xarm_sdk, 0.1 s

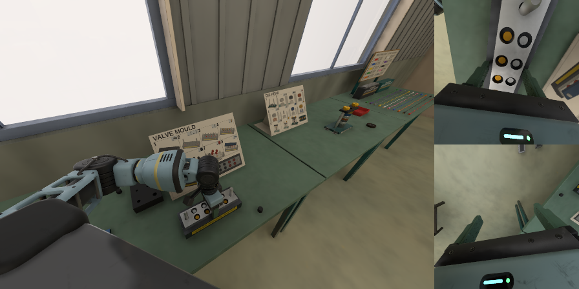R 344 -392 401, 0 0 -100, 0 100 0, 110. L 413 160 54, 0 0 -100, 64 77 0, 71. Base. Head 20 38. Camera 139 30 598, 74 27 -61, 34 -94 0
right.set_servo_cartesian([344.2, -391.7, 401.2, -180.0, 0.1, 180.0])
right.set_gripper_position(850)
left.set_servo_cartesian([413.2, 159.8, 53.7, 180.0, 0.1, 140.1])
left.set_gripper_position(548)
base.move(0.0, 0.0, 0.0)
head.move(20.1, 37.9)

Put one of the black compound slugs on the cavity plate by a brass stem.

right.set_servo_cartesian([344.2, -391.8, 402.0, -180.0, 0.2, 180.0])
left.set_servo_cartesian([413.0, 159.9, 59.3, 179.9, 0.1, 140.1])
base.move(-0.1, 0.0, 0.0)
